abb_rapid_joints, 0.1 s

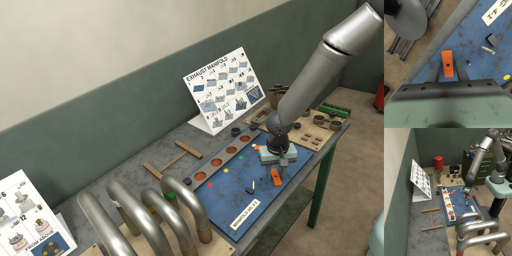R joints -7 30 16 124 -16 28 77, 431 143 18, 0 0 -100, 67 74 0, 38. Torso joints 536. Base. Camera 133 662 675, 67 -47 -58, -66 -74 -16
MoveAbsJ [-6.7,30.1,15.6,123.6,-16.3,28.3,77.0], vmax, fine, tool0;
g_MoveTo 37.8;
Set_torso [536.1];
Set_base [0.0,0.0,0.0];

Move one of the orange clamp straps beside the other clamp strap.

MoveAbsJ [-6.9,30.6,15.3,123.6,-16.5,27.7,77.2], vmax, fine, tool0;
Set_base [0.0,0.1,0.0];
